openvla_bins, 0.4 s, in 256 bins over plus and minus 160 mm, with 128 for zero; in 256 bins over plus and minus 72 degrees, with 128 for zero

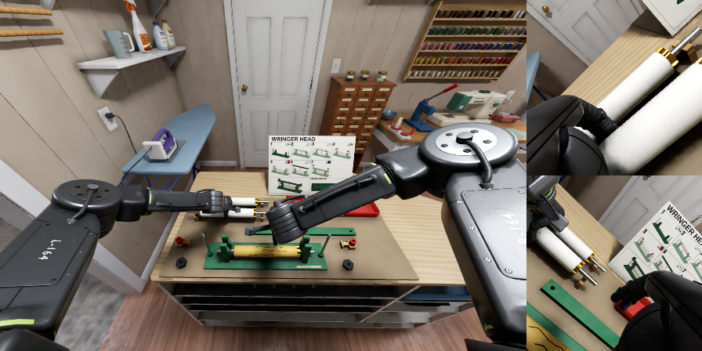R 36 165 545, 0 76 65, 1 -65 76, 76, tips 12 -5 105, 20 84 106, 5 83 106, -8 33 55, -18 33 50. L -151 160 758, 0 77 64, -1 64 -77, 32, tips 11 -16 104, 19 -60 105, 5 -60 105, -9 -36 47, -18 -35 43. Base. Camera 669, 0 -76 -65

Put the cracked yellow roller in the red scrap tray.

116 165 159 128 128 128 241 128 128 128 128 128 128 128 128 128 128 128 128 128 128 128 128 128 128 128 128 128 53 128 128 128 128 128 128 128 128 128 128 128 128 128 128 128 128 128 128
